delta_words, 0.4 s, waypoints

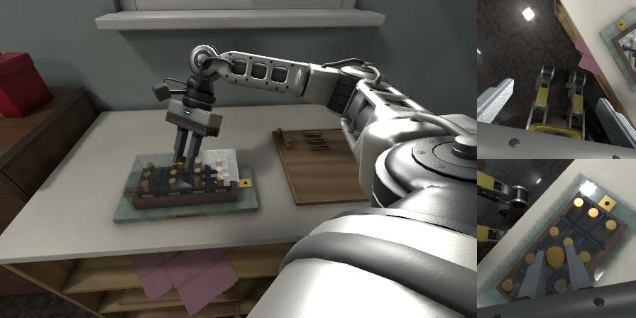R -123 313 344, -29 85 -45, -84 0 54, 25. L -299 48 68, 0 100 0, 69 0 72, 110. Base. Head -46 42. Camera 426, 0 67 74, 100 0 0

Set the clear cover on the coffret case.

R open 19 L right 0 B500500500 E500500
